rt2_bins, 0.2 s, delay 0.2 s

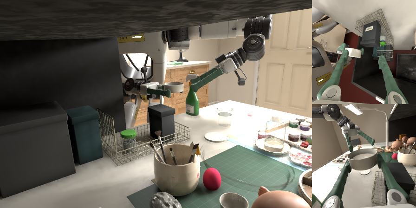R 391 284 182, 47 88 0, 88 -47 0, 81. L 439 377 220, 3 -85 -52, 100 4 0, 102. Camera 1275 394 377, -94 -21 -27, -20 98 -5

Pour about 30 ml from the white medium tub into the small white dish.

0 128 128 128 128 128 128 115 112 106 133 115 127 128 46
